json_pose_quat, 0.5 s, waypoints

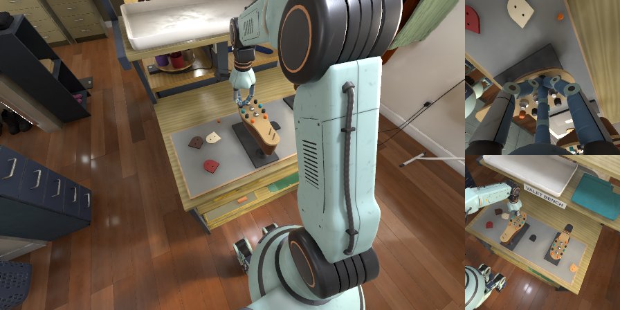R 528 -82 195, 1 -1 -100, 48 -88 1, 0, tips 0 -6 146, 7 5 148, -7 5 148. Base. Camera 34 182 662, 49 -22 -84, -41 -91 0
{"arm": {"position": [0.528, -0.082, 0.195], "rotation": [0.006, 0.968, 0.249, 0.002], "gripper": 0.000, "thumb": [0.000, -0.006, 0.146], "index": [0.007, 0.005, 0.148], "middle": [-0.007, 0.005, 0.148]}, "base": [0.000, 0.000, 0.000]}

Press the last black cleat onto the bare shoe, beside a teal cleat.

{"arm": {"position": [0.529, -0.075, 0.202], "rotation": [0.005, 0.975, 0.222, -0.001], "gripper": 0.002, "thumb": [0.000, -0.014, 0.146], "index": [0.011, 0.006, 0.145], "middle": [-0.010, 0.006, 0.145]}}
